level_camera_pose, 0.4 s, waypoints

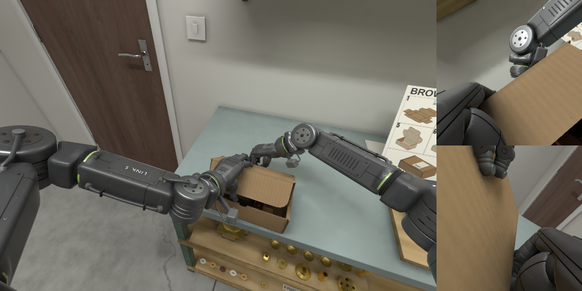R 124 505 439, -16 98 -7, -85 -10 52, 0, tips 10 37 102, 19 40 105, 3 43 105, -10 42 102, -23 44 92. L 67 429 339, 41 85 34, -43 51 -75, 81, tips 16 17 100, 17 -84 106, 3 -89 105, -10 -83 102, -23 -88 85. Base. Head 7 42. Camera 550, 0 67 74, 100 0 0
R531626360484598493415490552000t500500500i500500500m500500500r500500500l500500500 L517607335541585534457551425081t500500500i500500500m500500500r500500500l500500500 B500500500 E500500

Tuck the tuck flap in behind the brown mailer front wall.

R531626360483598492415490552000t500502499i500502501m501500500r500501500l500501500 L518610336537588529456544421077t498498501i500504501r500502501l500501500
